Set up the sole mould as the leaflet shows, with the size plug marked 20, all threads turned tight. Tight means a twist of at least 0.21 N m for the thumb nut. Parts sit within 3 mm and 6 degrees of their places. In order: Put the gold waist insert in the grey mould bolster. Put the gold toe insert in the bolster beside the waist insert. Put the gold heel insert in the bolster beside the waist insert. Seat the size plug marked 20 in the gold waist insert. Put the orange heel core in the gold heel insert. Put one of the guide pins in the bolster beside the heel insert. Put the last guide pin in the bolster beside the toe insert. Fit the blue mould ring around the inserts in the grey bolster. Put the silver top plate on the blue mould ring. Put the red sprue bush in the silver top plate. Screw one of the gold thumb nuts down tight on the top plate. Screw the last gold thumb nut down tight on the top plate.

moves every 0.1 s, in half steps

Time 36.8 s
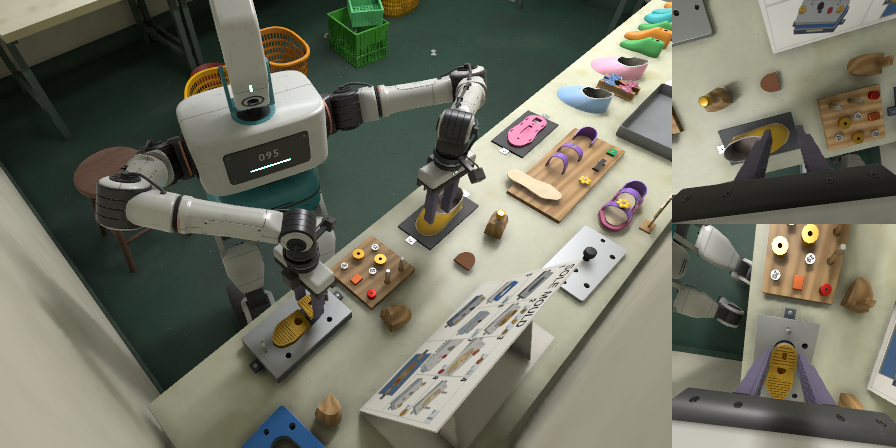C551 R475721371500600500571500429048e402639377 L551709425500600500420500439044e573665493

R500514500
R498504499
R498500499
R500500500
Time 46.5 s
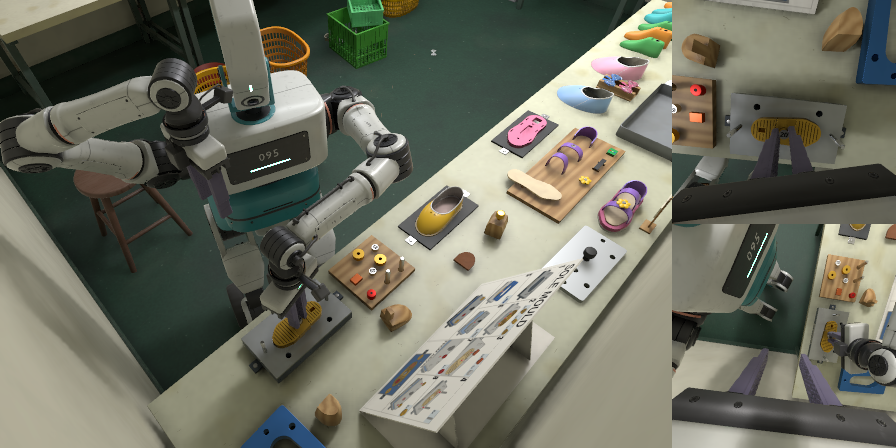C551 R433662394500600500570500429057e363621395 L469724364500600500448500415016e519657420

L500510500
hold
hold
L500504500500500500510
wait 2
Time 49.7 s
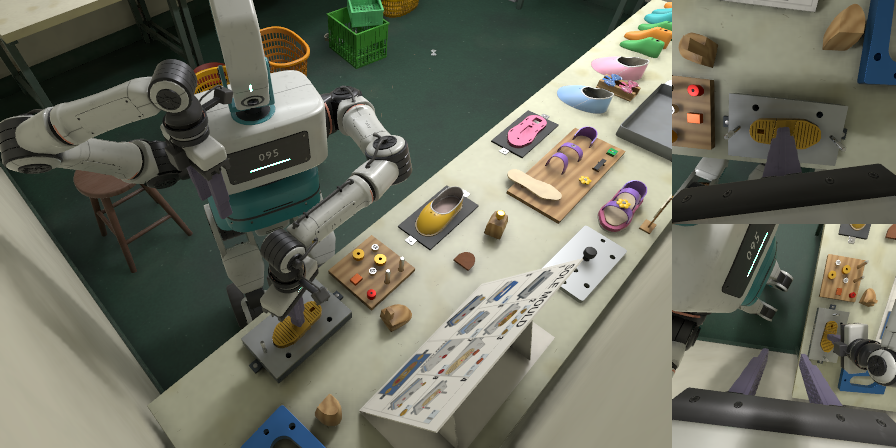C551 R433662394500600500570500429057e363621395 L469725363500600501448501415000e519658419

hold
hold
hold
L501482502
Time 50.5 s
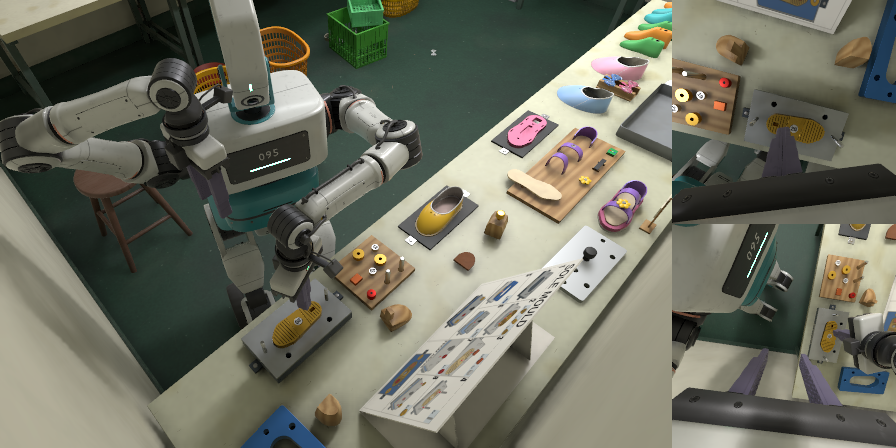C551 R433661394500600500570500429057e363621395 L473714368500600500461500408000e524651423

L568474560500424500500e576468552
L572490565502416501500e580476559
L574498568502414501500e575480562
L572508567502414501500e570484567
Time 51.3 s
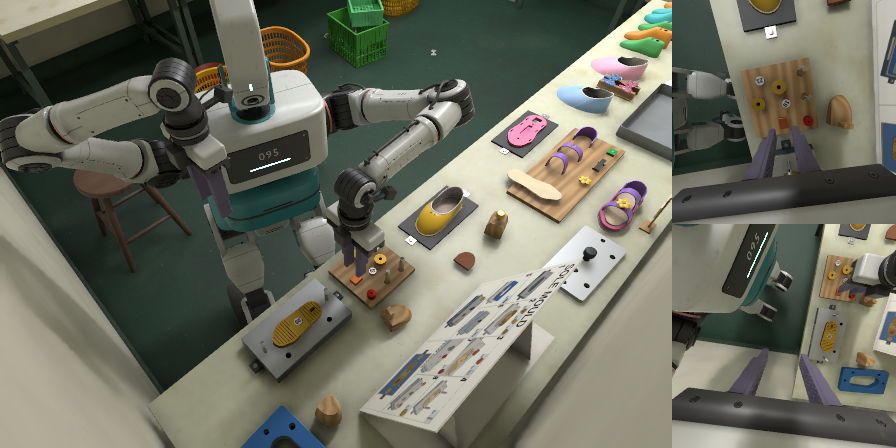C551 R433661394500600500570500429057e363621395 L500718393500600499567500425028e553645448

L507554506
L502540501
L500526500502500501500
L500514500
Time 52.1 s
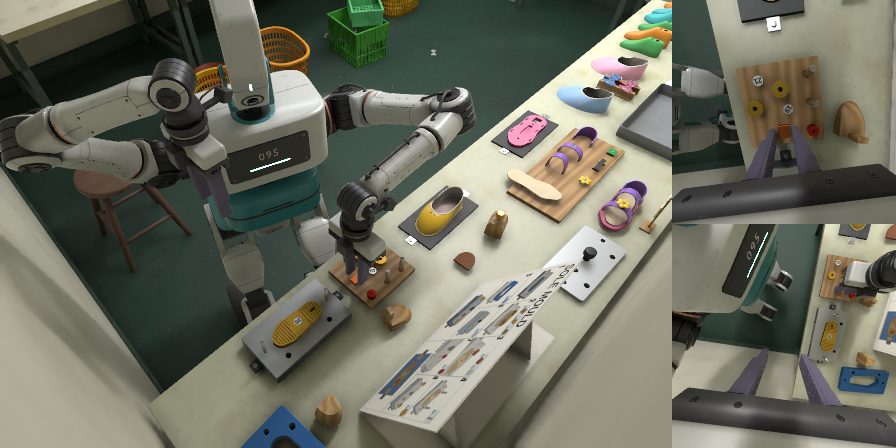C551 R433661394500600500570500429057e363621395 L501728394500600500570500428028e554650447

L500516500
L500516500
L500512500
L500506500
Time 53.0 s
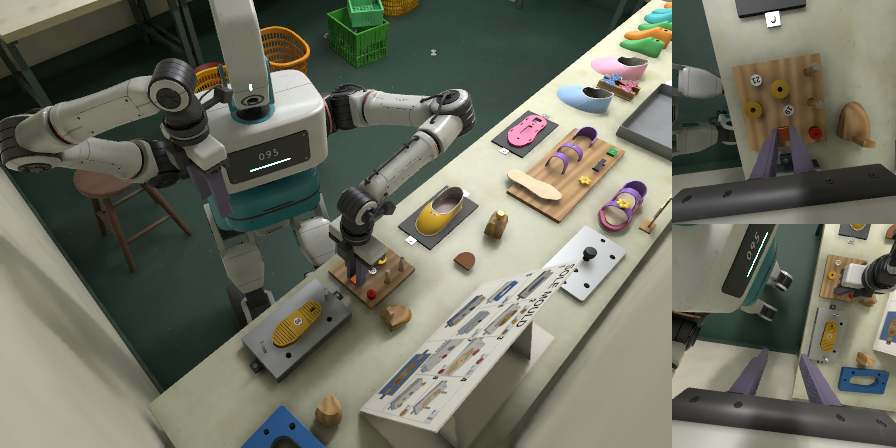C551 R433662394500600500570500429057e363621395 L501731394500600500570500428019e554650446

L502502501
hold
hold
L500480500
L500456500
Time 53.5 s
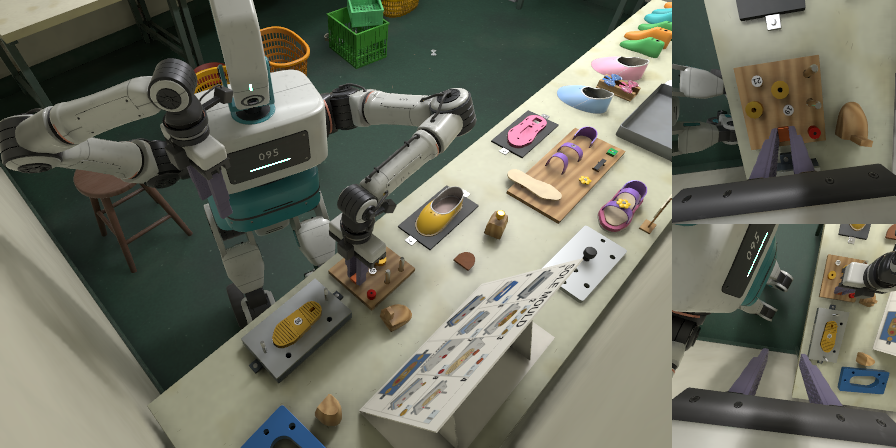C551 R433662394500600500570500429057e363621395 L502728394500600500570500428019e554650447

L493430494
L485416487e477462499
L464418466e455460476
L441432447e435468453
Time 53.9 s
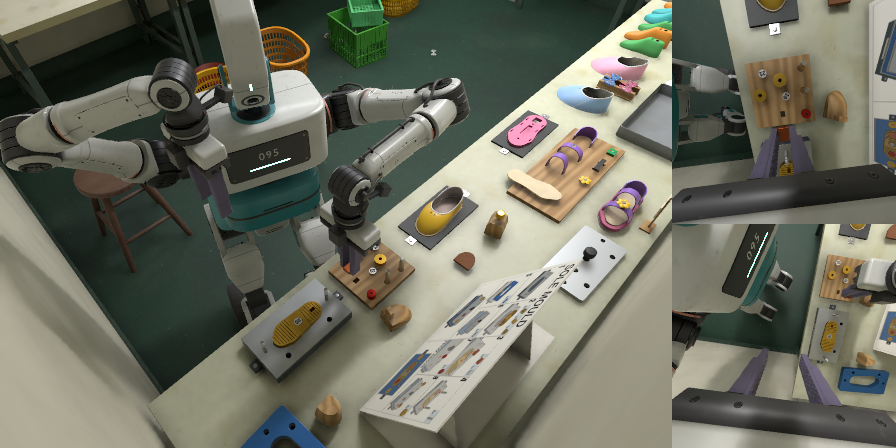C551 R433661394500600500570500429057e363621395 L496711389500600500570500428019e549643446

L424462433e421484437
L421492428e418498434
L428516435
L443532447
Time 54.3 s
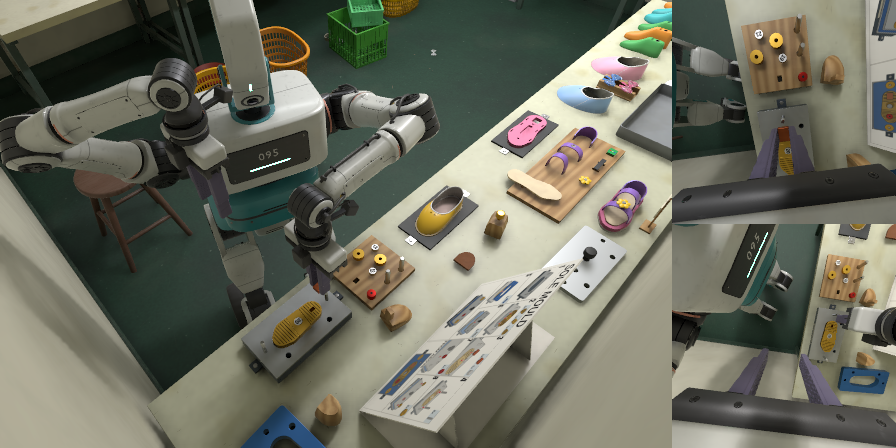C551 R433661394500600500570500429057e363621395 L480710375500600501569501428019e531642432

L462544466
L481548480
L494538492
L499526498
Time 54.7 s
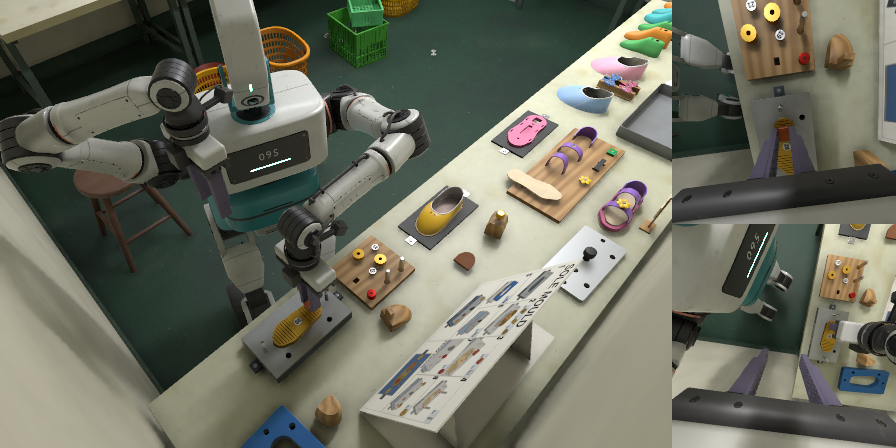C551 R433662394500600500570500429057e363621395 L476719371500600500570500428019e527647426

L500514500
hold
L502502501
hold
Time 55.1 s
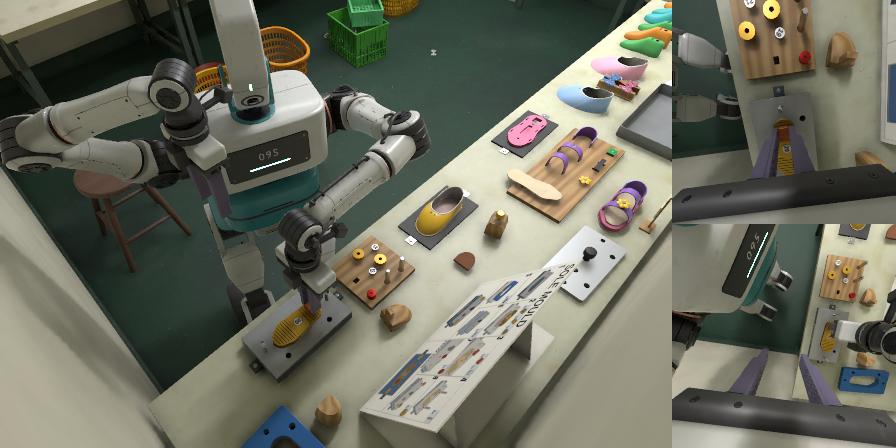C551 R433662394500600500570500429057e363621395 L476721371500600500570500428019e527648426

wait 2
L500502500
L500506500
L499508502
L499510502
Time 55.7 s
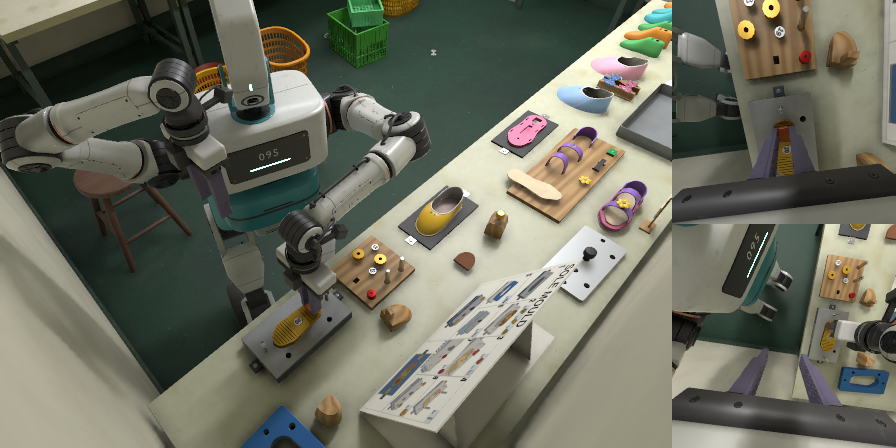C551 R433662394500600500570500429057e363621395 L476722371500600500570500428019e527649426

L500510500e499496502
L500510500
L500510500
L500510500
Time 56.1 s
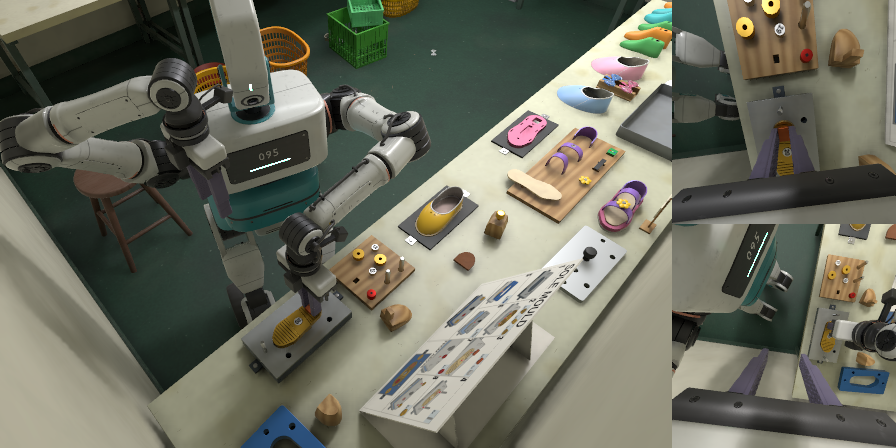C551 R433661394500600500570500429057e363621395 L476724371500600500570500428019e527649426

L500506500
L500506500
L500508500
L500510500
L500512500
hold
L500500500
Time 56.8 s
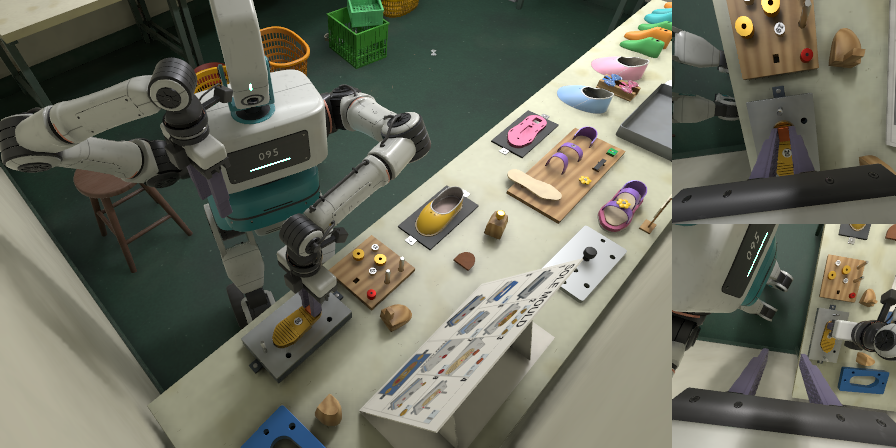C551 R433661394500600500570500429057e363621395 L476725371500600500570500428019e527649426

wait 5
L500500500500500500510
hold
hold
hold
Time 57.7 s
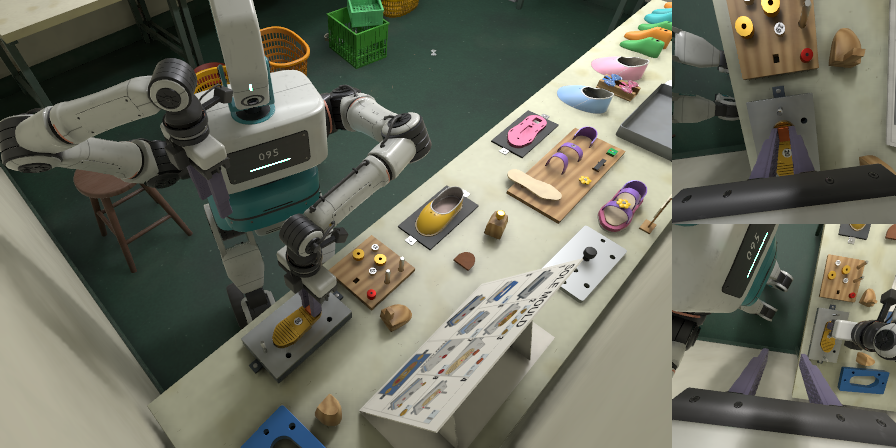C551 R433661394500600500570500429057e363621395 L476725371500600500570500428019e527649426

hold
hold
L502488501
L502468501
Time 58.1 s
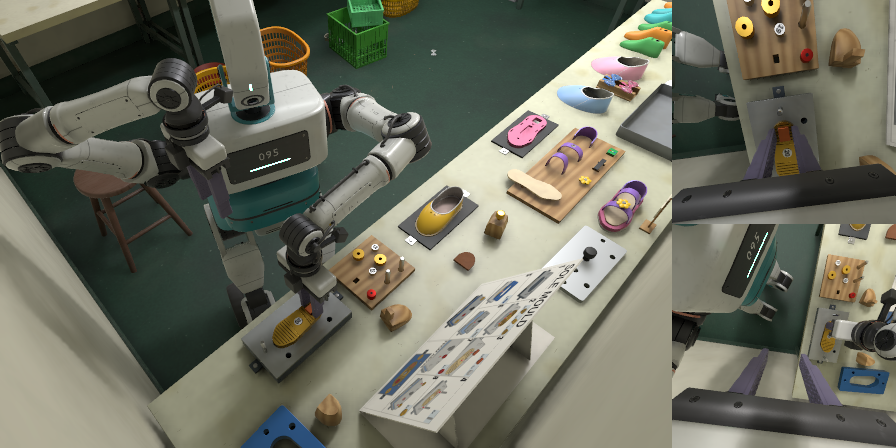C551 R433662394500600500570500429057e363621395 L476724371500600500570500428029e527649426

L517450507500498500495
L542442521500494500500
L569450535500490500500e555470548
L593470546500486500500e573478562
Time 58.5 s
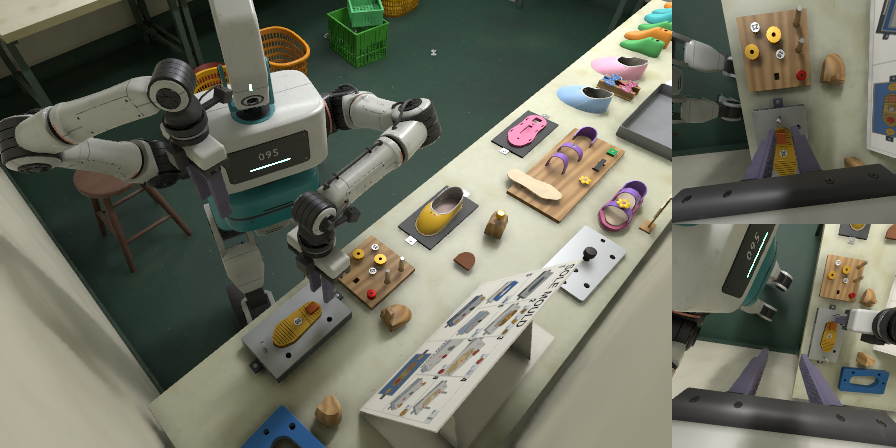C551 R433662394500600500570500429057e363621395 L482713374500600500572500430029e534643432

L605488552500482500500e581492570
L607498555501482498500e578500573
L600502551502484499500e567506570
L589506545502486499500e556512563
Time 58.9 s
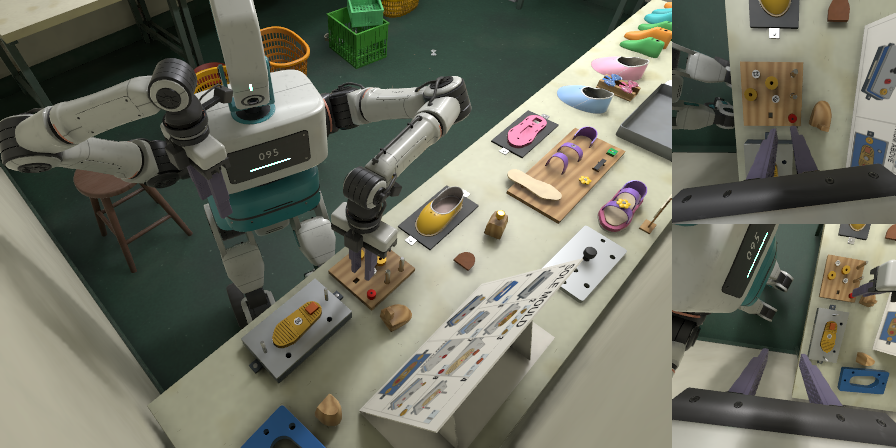C551 R433661394500600500570500429057e363621395 L507711387500600499581499441024e552643449

L573516536502488499500e543514551
L555524527e530512538
L533528516502496501500e520514523
L515526506
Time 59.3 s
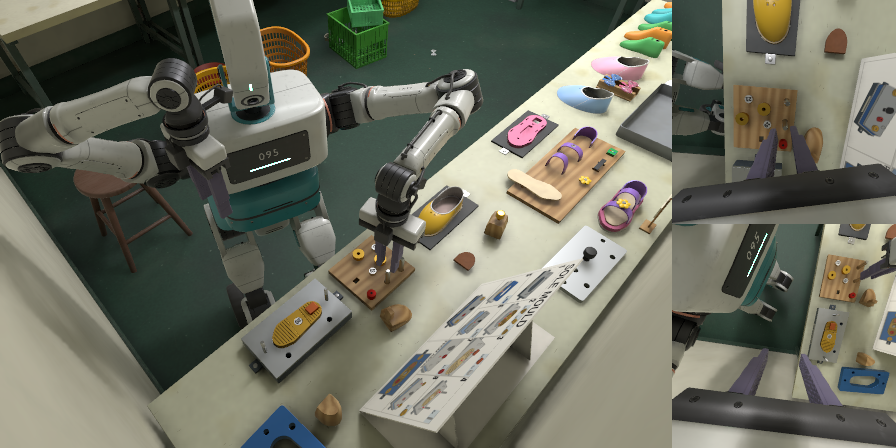C551 R433662394500600500570500429057e363621395 L520715393500600500584500446024e559646457

L504520501501500498500
hold
L498502499
hold
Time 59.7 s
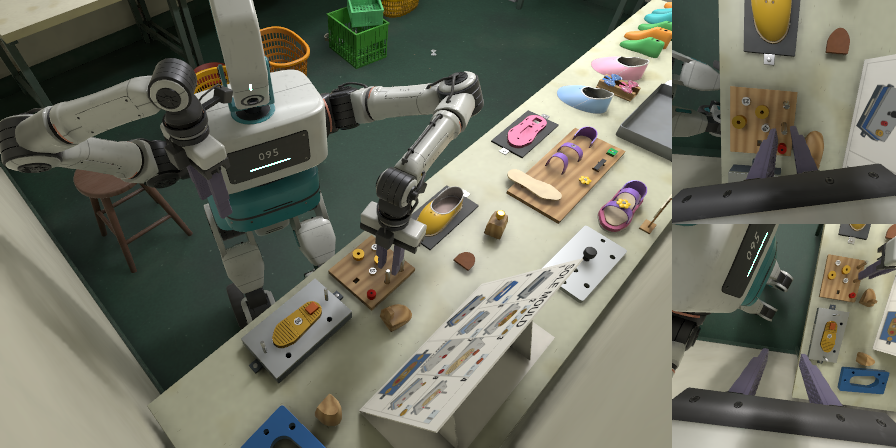C551 R433661394500600500570500429057e363621395 L520718393500600500584500446024e560647457

L500500500
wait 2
L499512498
L499526498
L499532498
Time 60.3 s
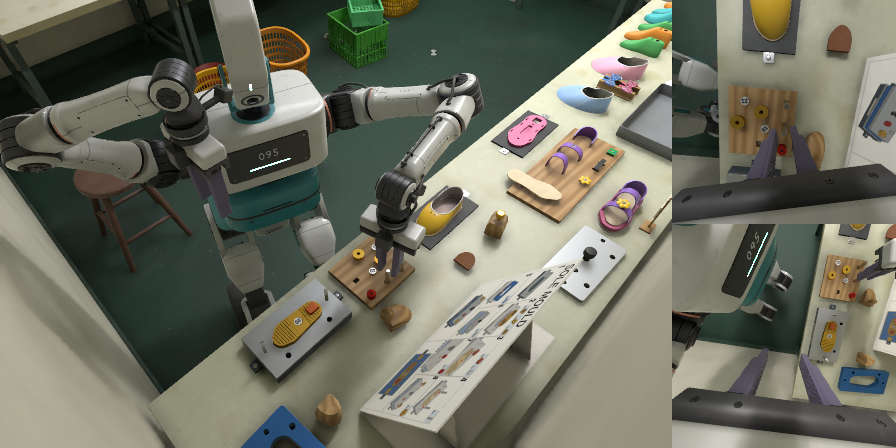C551 R433661394500600500570500429057e363621395 L520720393500600500584500446024e560648456

L500530500
L500522500
L500514500
hold
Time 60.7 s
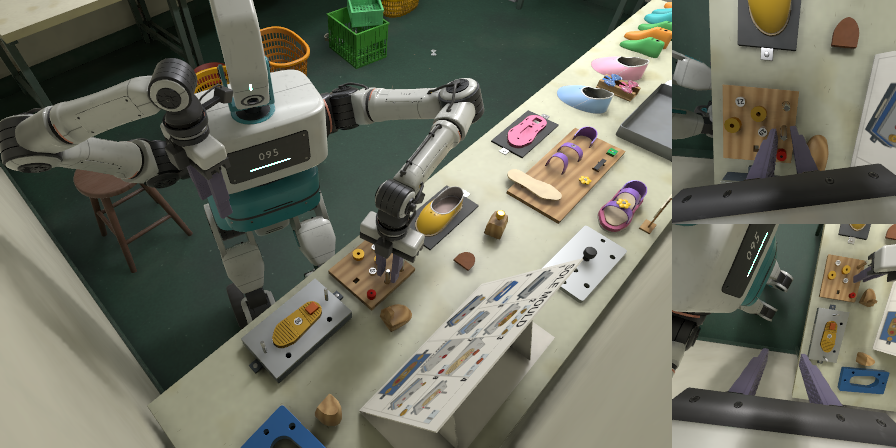C551 R433661394500600500570500429057e363621395 L520726393500600500584500446024e560650456

L500502500
L500500500499500502476
hold
L500500500500500500500
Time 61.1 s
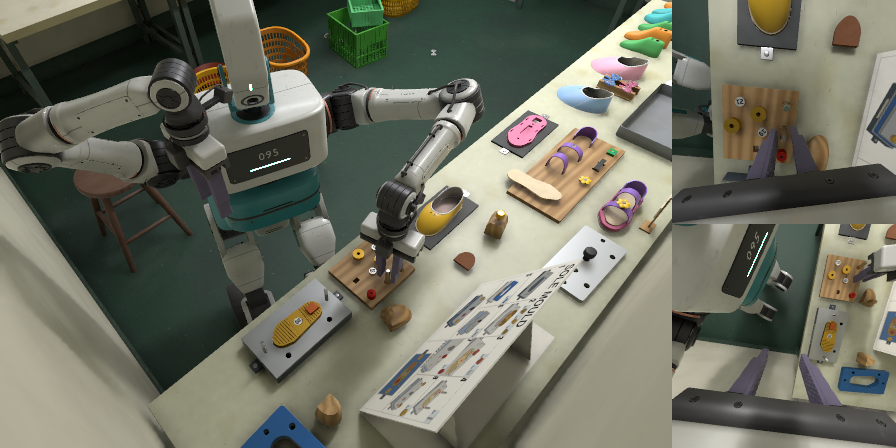C551 R433662394500600500570500429057e363621395 L520726393500600500584500446024e561651456

hold
hold
hold
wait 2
L500480500
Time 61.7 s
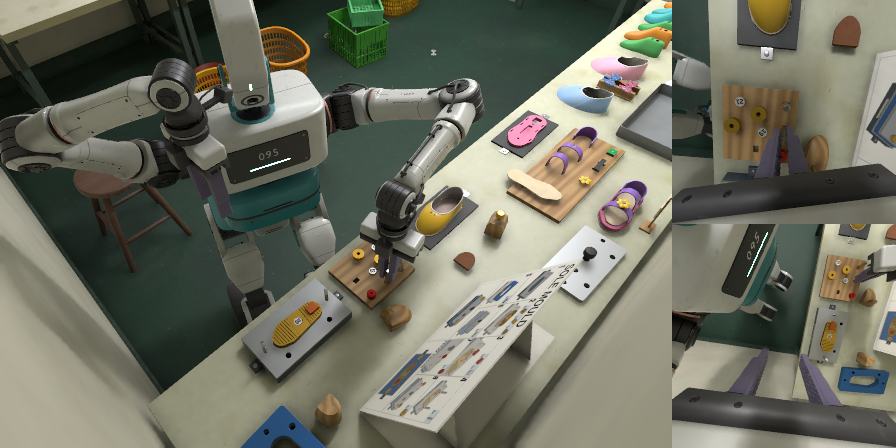C551 R433662394500600500570500429057e363621395 L520726393500600500584500446011e561651456

L500456500
L497430497e488468505
L488416490e480462498
L466416473e464462475
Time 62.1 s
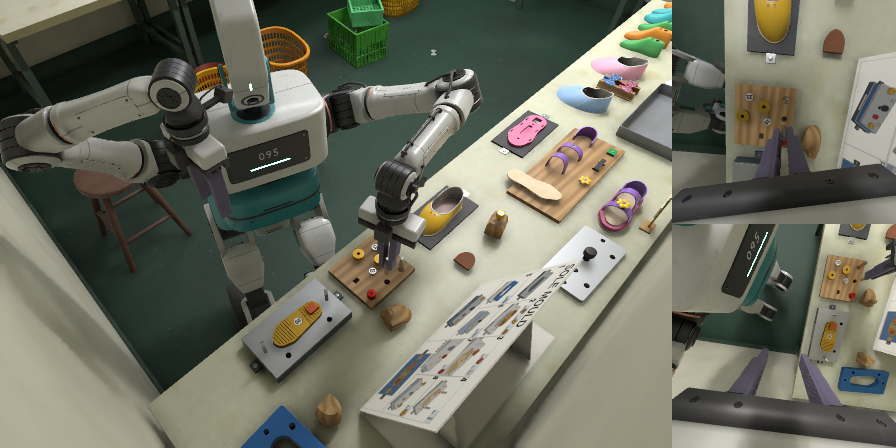C551 R433661394500600500570500429057e363621395 L519712392500600500584500446011e558645456

L444426456e445462452
L423452442
L412480432
L410502429
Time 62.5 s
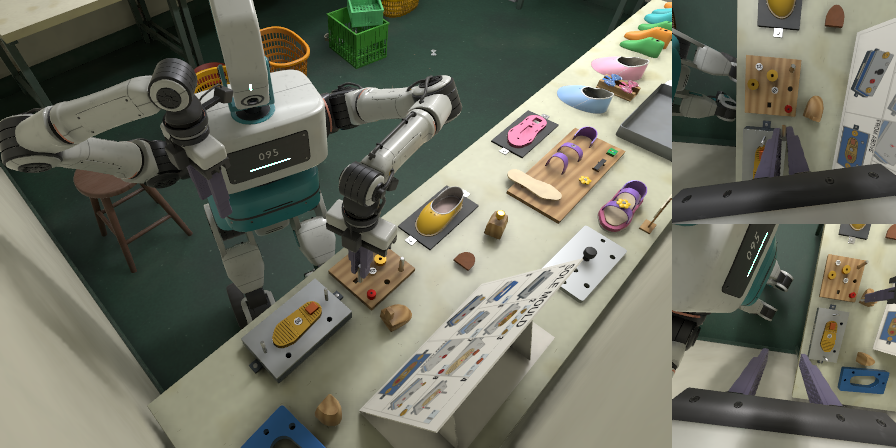C551 R433661394500600500570500429057e363621395 L501701378500600501584500446011e544639443

L416514433e423504435
L431532444
L448548457
L470554474
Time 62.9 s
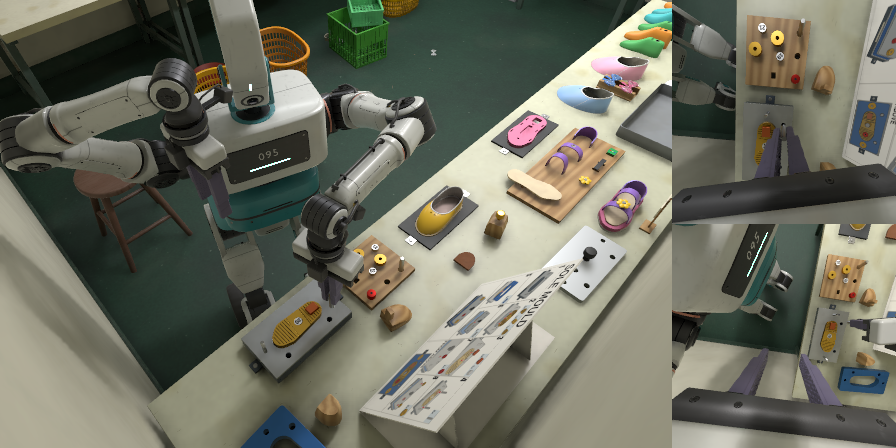C551 R433662394500600500570500429057e363621395 L487709367500600501584500446011e530643430

L487550488
L495538496
L498526499
L502514501
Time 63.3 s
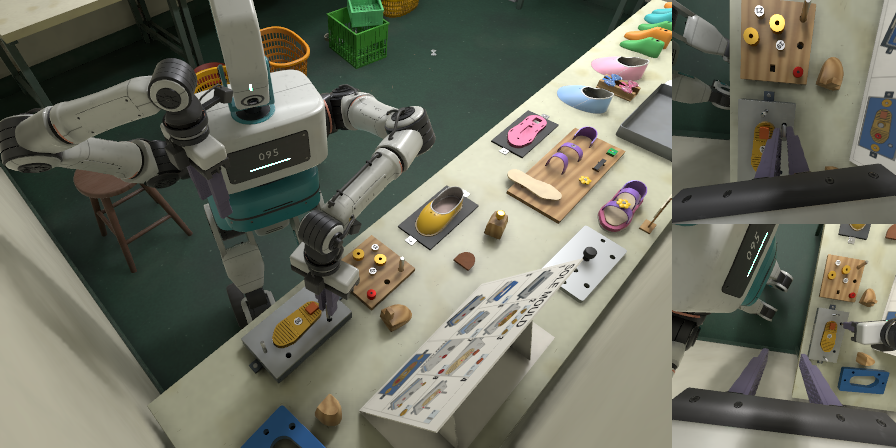C551 R433662394500600500570500429057e363621395 L486717367500600500584500446011e529647428

hold
L500500500
hold
L500500500
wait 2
L500502500
L498506499
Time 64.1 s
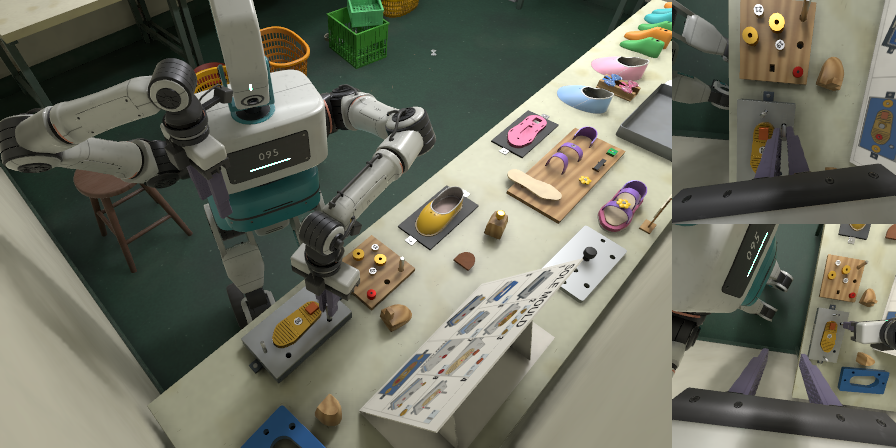C551 R433662394500600500570500429057e363621395 L486717366500600500584500446011e530647428

L498508499e496496499
L500510500
L500510500
L500512500
